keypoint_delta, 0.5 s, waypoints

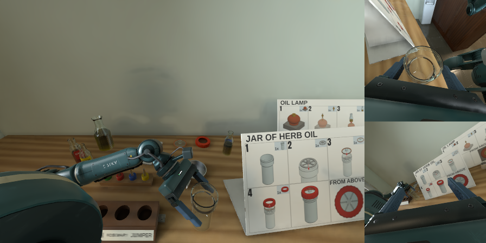R 503 190 -39, -39 7 92, 86 39 34, 110. L 59 387 217, 71 57 -41, -50 -1 -87, 90. Base. Head 30 30. Camera 499, 0 50 87, 100 0 0

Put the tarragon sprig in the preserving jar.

R500500500 L493491504494501491505501508 B500500500
